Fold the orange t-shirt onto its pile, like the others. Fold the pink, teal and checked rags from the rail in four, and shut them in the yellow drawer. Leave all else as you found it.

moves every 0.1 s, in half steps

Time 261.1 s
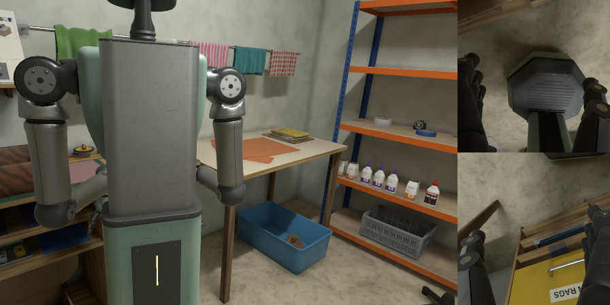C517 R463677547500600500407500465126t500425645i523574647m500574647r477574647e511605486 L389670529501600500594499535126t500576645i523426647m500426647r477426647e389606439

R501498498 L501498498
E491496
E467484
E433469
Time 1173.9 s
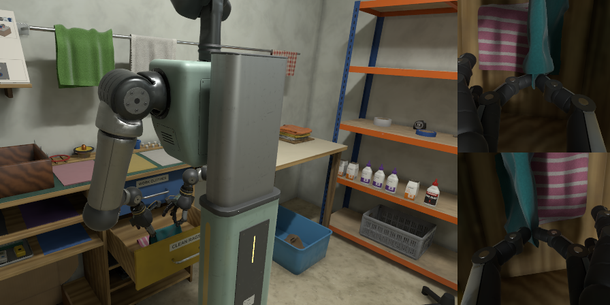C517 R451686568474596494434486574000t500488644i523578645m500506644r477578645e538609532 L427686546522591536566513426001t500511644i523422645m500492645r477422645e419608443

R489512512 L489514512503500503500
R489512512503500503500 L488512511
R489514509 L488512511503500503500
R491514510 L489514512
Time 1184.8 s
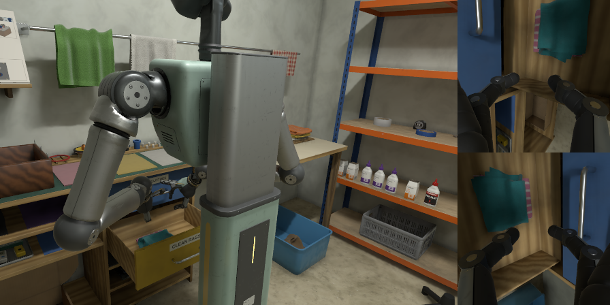C517 R449656563442578526446440560037t500472645i523603629m500526647r477603629e570600527 L422655537484577562553560440037t500528645i523399631m500474647r477398629e417602411

R500462497 L488462484e481490486
R500462497504502501500t500499500 L485462481502498504500t500501500e484490485
R501460499506502502500 L485462481500496506500e485488487
R503460497 L485464481502496507500e485488487
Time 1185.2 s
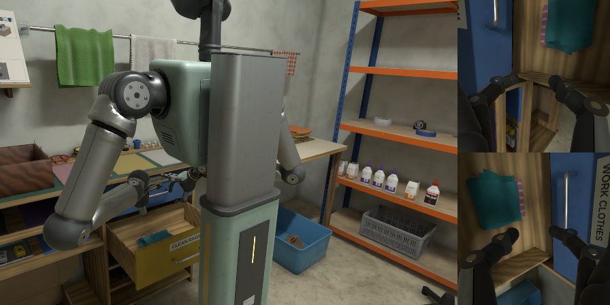C517 R449647563442576530448437558038t500471645i523603629m500527647r477603629e571600526 L419647533480575563552562441038t500529645i523399631m500473647r477398629e413600408

R503462497504502501500 L481464483502498507500
R501464499504502501500t500499500m500501500 L479464481500498506500t500501500m500499500
R501462496506502502500 L478462480502498504500
R500462497506502502500 L476464482502498504500
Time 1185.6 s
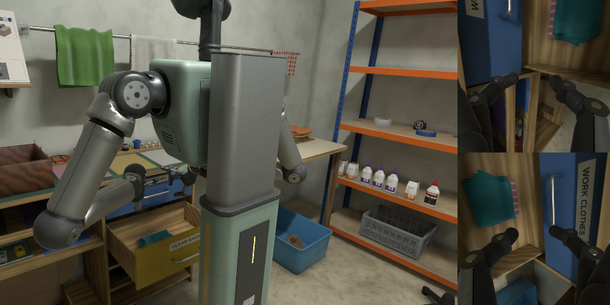C517 R450640562441574532449435557039t500471645i523603629m500528647r477603629e572599526 L415640530477574563551564443039t500529645i523399631m500472647r477398629e409597405

R503464497504502501500 L476464482500498506500
R501462499504502501500 L476464482500498506500
R501466499504500501500 L476468484500498506500
R501470499504500501500t500499500m500501500 L478472486502498504500t500501500m500499500
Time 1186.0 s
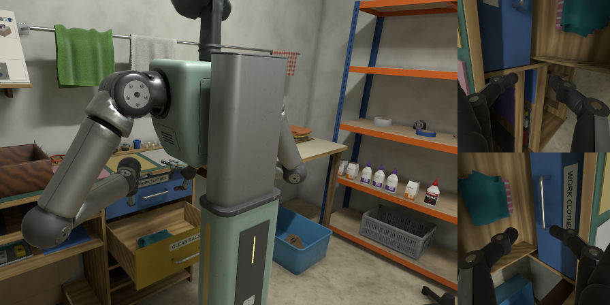C517 R450633562441573535451433556040t500470645i523603629m500528647r477603629e572599526 L409632526473573563549567444040t500530645i523399631m500472647r477398629e406594401

R501474499 L482476487502498504500
R501482499501502501500 L487482491
R501490499 L494490495
L497496497
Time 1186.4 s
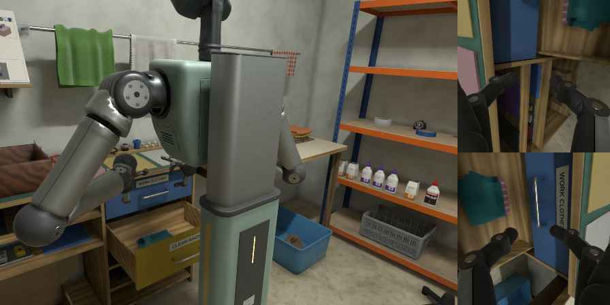C517 R450628562441572537452432555041t500470645i523603629m500529647r477603629e571600526 L405628523471572563548568445042t500530645i523399631m500471647r477398629e404591399

hold
hold
R500498500
R500494500e500494506 L501494499
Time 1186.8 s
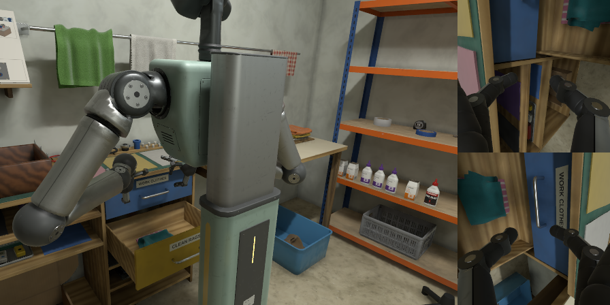C517 R450628562441572537452432555042t500469645i523603629m500529647r477603629e571600527 L405628523471572563548568445042t500530645i523399631m500471647r477398629e404591399

R501486499e502486507 L501484499e497488503
R501476499e501476501 L503476500e499478504
R501468499e500468500 L503468500e500470503
R501460499e500462500 L501460499e500462503
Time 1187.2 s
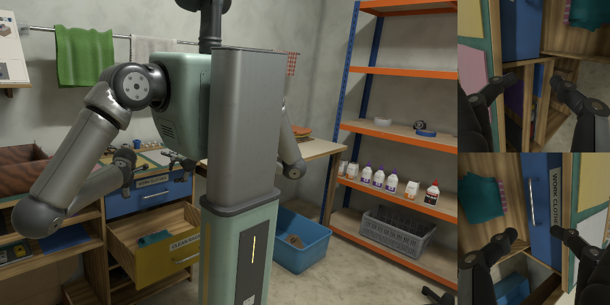C517 R450622562441572537452432555042t500469645i523603629m500529647r477603629e571595527 L405622523471572563548568445042t500530645i523399631m500471647r477398629e403587399

R501452499e500460500 L501452499e499460501
R501448499e497460500 L501448499e497460503
R501454499e499460501 L501454499e500462503
R501460499e500460500 L501460499e501462501
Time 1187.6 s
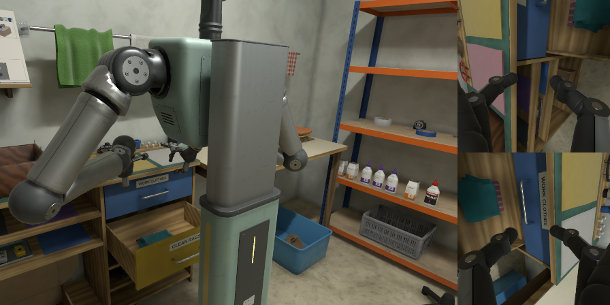C517 R450613562441572537452432555042t500469645i523603629m500529647r477603629e571586528 L405613523471572563548568445042t500530645i523399631m500471647r477398629e403578400

R503460500e500460500 L501460499e500462503
R503458500e500460500 L501458499e499462501
R501460499e500460500 L501460499e499462501
R501460499e500460500 L501460499e501460501
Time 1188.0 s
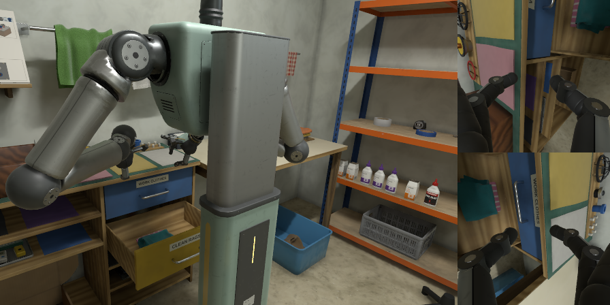C517 R450603562441572537452432555042t500469645i523603629m500529647r477603629e571578528 L405603523471572563548568445042t500530645i523399631m500471647r477398629e403569400

R501458499e499460499 L501460499e501460501
R501458499e500460500 L501458499e500460503
R501462499e500460500 L501460499e500462503
R501460499e500460500 L501460499e501460501
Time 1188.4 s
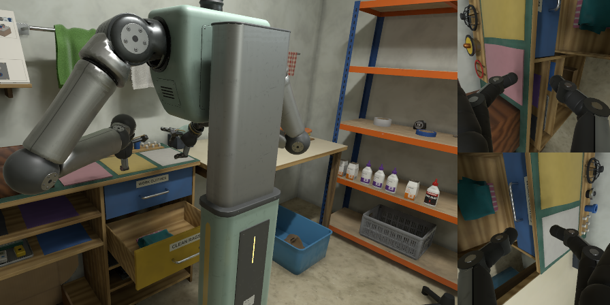C517 R450595562441572537452432555042t500469645i523603629m500529647r477603629e571569528 L405594523471572563548568445042t500530645i523399631m500471647r477398629e403561400

R501458499e500460500 L501460499e501460501
R501458499e500460500 L501458499e499460501
R501460499e500460500 L501460499e499460501
R501460499e500460500 L501460499e500460503
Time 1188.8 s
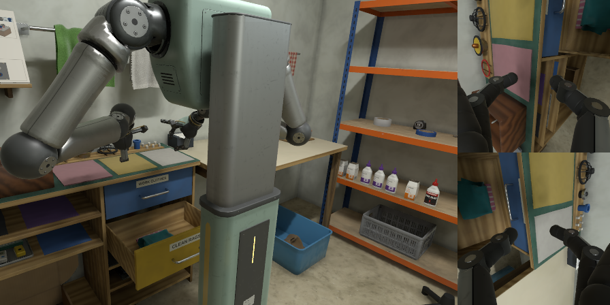C517 R450586562441572537452432555042t500469645i523603629m500529647r477603629e571561528 L405586523471572563548568445042t500530645i523399631m500471647r477398629e403552400

R501458499e500458500 L501458499e500460503
R503458500e500458500 L501456499e500460503
R503458500e500460500 L501458499e501462501
R501460499e500460500 L501460499e501462501
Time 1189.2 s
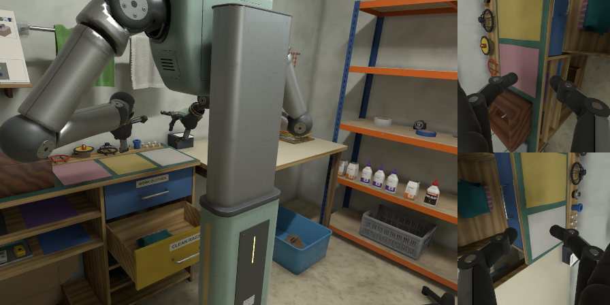C517 R450577562441572537452432555042t500469645i523603629m500529647r477603629e571552528 L405577523471572563548568445042t500530645i523399631m500471647r477398629e403543400

R501462499e500460500 L501462499e500462503
R501462499e501460499 L501462499e500460503
R501460499e500460500 L501460499e500460503
R501458499e500460500 L503460497e500460503
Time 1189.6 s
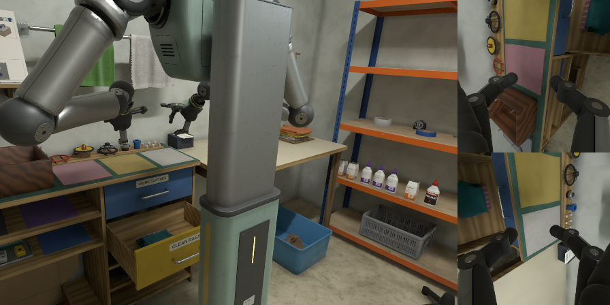C517 R450570562441572537452432555042t500469645i523603629m500529647r477603629e571543528 L405570524471572563548568445042t500530645i523399631m500471647r477398629e403535400

R501462499e501460499 L503464497e501460501
R503472497e503458497 L501470499e501460501
R503482497e501472499 L501480499e501474501
Re500488500 Le501488501
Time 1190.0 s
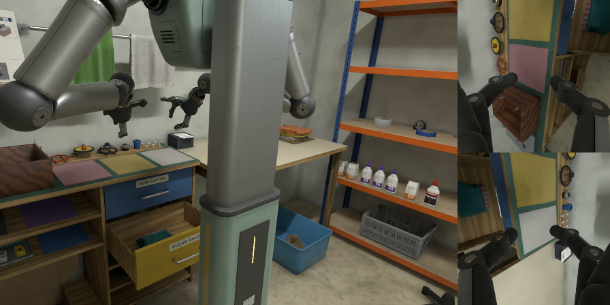C517 R450564562441572537452432555042t500469645i523603629m500529647r477603629e571535527 L405564523471572563548568445042t500530645i523399631m500471647r477398629e403527399

R501496499
hold
L501496499
hold
hold
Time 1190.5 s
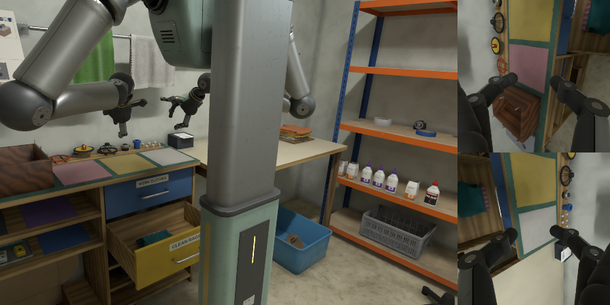C517 R450564562441572537452432555042t500469645i523603629m500529647r477603629e571535527 L405563523471572563548568445042t500530645i523399631m500471647r477398629e403527399

B500497500
B499491499
B499484498
B498477496
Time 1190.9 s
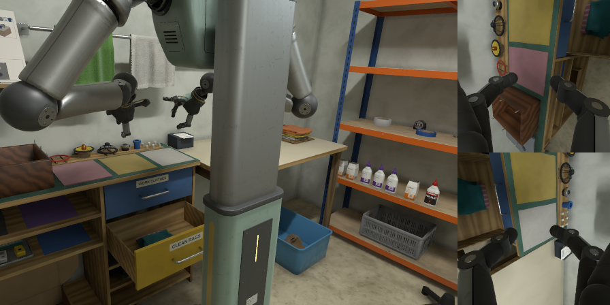C517 R453563564441572537452432555042t500469645i523603629m500529647r477603629e574535529 L408564526471572564548568445042t500530645i523399631m500471647r477398629e406527402

B498470495
B497464495
B496457494
B495452493
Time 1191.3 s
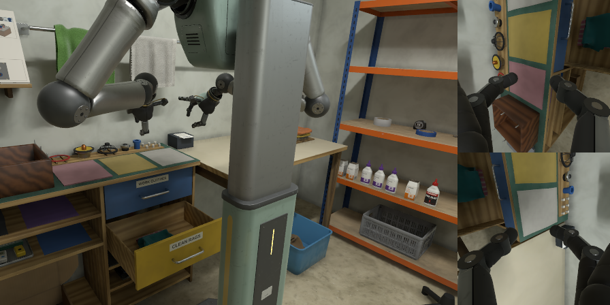C517 R466563574442572538453432556042t500469645i523603629m500529647r477603629e588535537 L421563536472572564547568444042t500530645i523399631m500471647r477398629e417527412

B496448492
B495442492
B495438491
B494435490
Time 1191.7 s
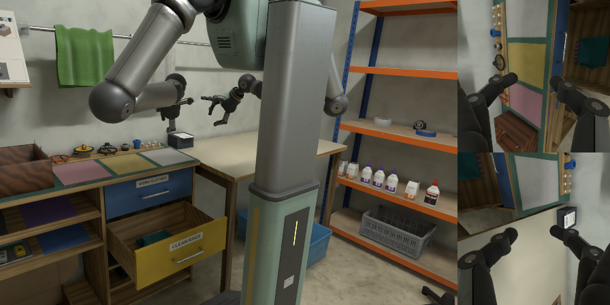C517 R493563592443572540454432557042t500469645i523603629m500529647r477603629e609535550 L446563555474572565545568443042t500530645i523399631m500471647r477398629e436527429

B494433490
B494431490
B494429490
B493427489
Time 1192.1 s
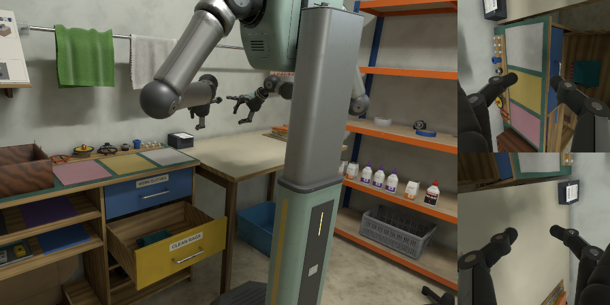C517 R521563610444572542456432558042t500469645i523603629m500529647r477603629e636535564 L474563575476572565544568441042t500530645i523399631m500471647r477398629e459527449

B493427489
B493428489
B494430490
B494432490
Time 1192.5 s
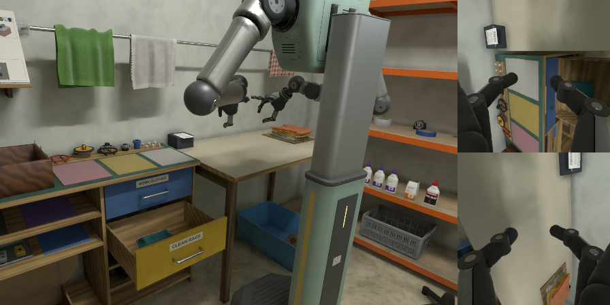C517 R552563627445572543458432560042t500469645i523603629m500529647r477603629e665535578 L503563594478572566542568440042t500530645i523399631m500471647r477398629e484527468

B494436491
B494440491
B495444492
B496447492
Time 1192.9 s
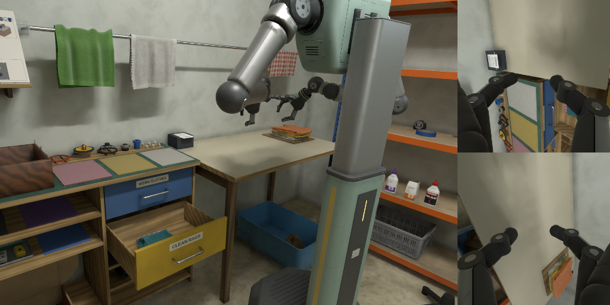C517 R577563641446572545460432561042t500469645i523603629m500529647r477603629e690535589 L528563609480572567540568439042t500530645i523399631m500471647r477398629e506527484

B496452493
B496458494
B497465495
B498472496
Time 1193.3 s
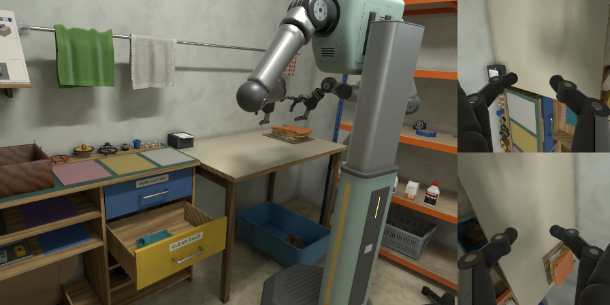C517 R595563650447571546461432562042t500469645i523603629m500529647r477603629e707535596 L545563619481572567539568438042t500530645i523399631m500471647r477398629e522527495

B498479497
B499485498
B500492498
B500495499
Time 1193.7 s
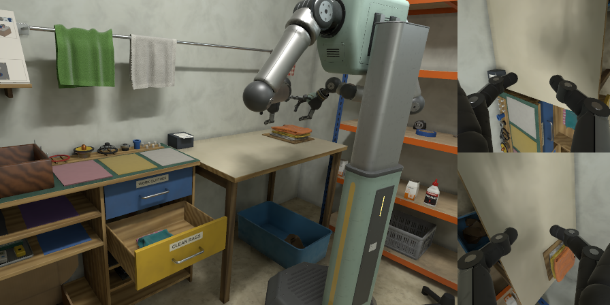C517 R600563653447572546461432562042t500469645i523603629m500529647r477603629e714535599 L550563622481572567538568438042t500530645i523399631m500471647r477398629e527527499

B501490500
B503479501
B506468501
B507458500
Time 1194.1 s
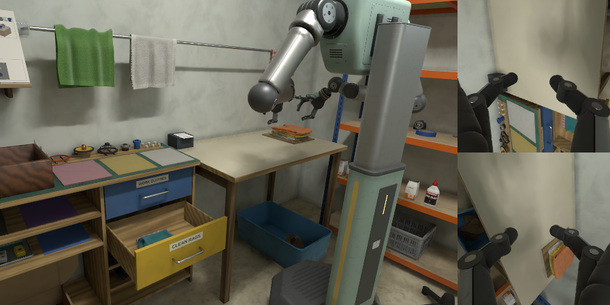C517 R606563659448572546461432562042t500469645i523603629m500529647r477603629e720535604 L556563628482572567539568438042t500530645i523399631m500471647r477398629e534527505

B508449500
B509443501
B510438501
B510436501
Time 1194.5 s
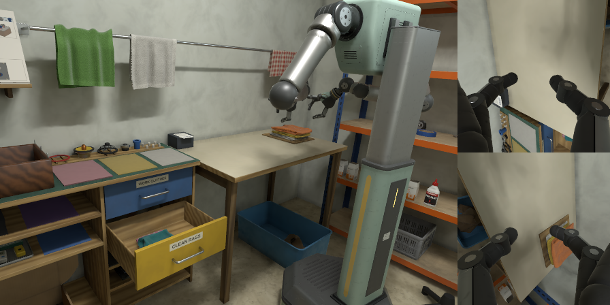C517 R626563677447572546461432562042t500469645i523603629m500529647r477603629e738535621 L576563646481572567539568438042t500530645i523399631m500471647r477398629e552527521

R499498497 B511434500
B511436500
B510438501
B509442501
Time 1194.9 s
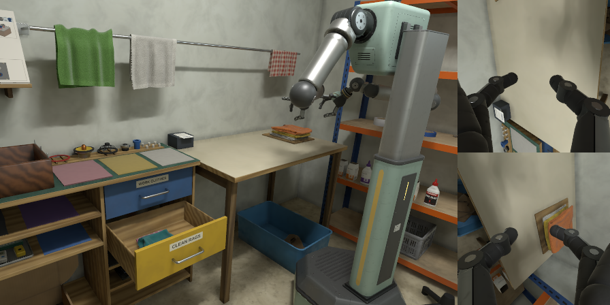C517 R647564696447572546461432562042t500469645i523603629m500529647r477603629e759535640 L597563664481572567539568438042t500530645i523399631m500471647r477398629e574527540

B508450501
B507458500
B505466500
B504476500
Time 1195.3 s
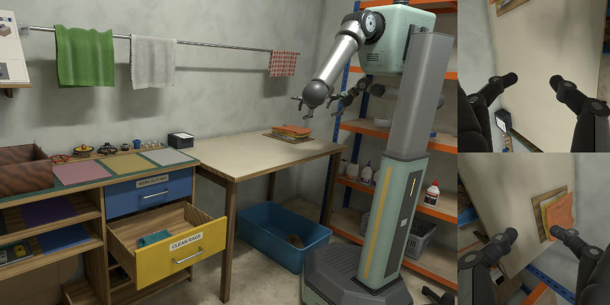C517 R661563707447572546461432562042t500469645i523603629m500529647r477603629e774535653 L611563676481572567539568438042t500530645i523399631m500471647r477398629e588526552

B502487500
hold
hold
hold
